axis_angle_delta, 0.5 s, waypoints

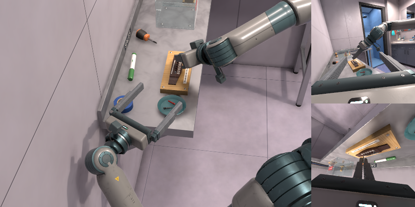R 733 148 64, 78 10 -62, -10 99 3, 6. L 541 318 123, 47 -88 8, -88 -47 0, 128. Camera -264 670 1014, 64 -27 -72, -43 -90 -4

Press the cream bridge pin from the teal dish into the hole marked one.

right position: 0.4 0.0 -0.6; rotation: 0.55 -0.65 0.52 0.2; gripper: 0.0
left position: 0.0 0.0 0.0; rotation: -0.39 0.32 0.86 0.4
